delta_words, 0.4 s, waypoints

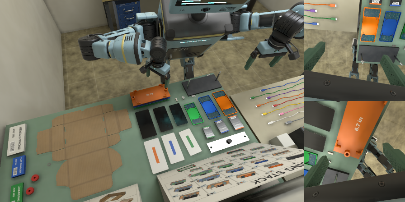R 26 711 568, 0 100 0, -78 0 62, 107. L 486 587 551, 0 100 0, -99 0 -15, 110. Base. Camera 867, 0 85 52, 100 0 0

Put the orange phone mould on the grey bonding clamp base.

R left 31 down 40 near 15 cw 30 close 5 L right 0 B500500500
